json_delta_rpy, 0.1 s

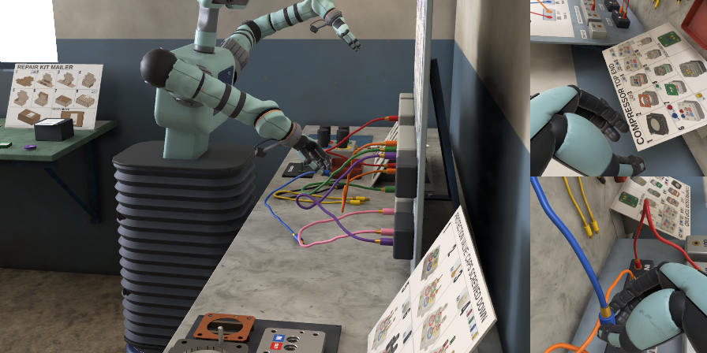R 469 -381 163, 60 -20 -77, 33 94 2, 8, tips 13 28 104, 17 51 105, 3 48 105. L 471 465 385, 58 21 -79, -35 94 0, 28, tips 13 -19 105, 18 -59 105, 3 -60 105. Base. Camera 688 -2131 659, -20 94 -28, 98 20 -2

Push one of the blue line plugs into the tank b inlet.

{"right": {"position": {"x": 10.6, "y": 6.7, "z": 9.5}, "rotation": {"roll": -1.7, "pitch": 0.4, "yaw": 2.3}, "grip": 0.00, "thumb": {"thumb_x": 0.0, "thumb_y": 2.0, "thumb_z": 0.0}}, "left": {"position": {"x": -0.6, "y": 0.1, "z": 0.2}}}
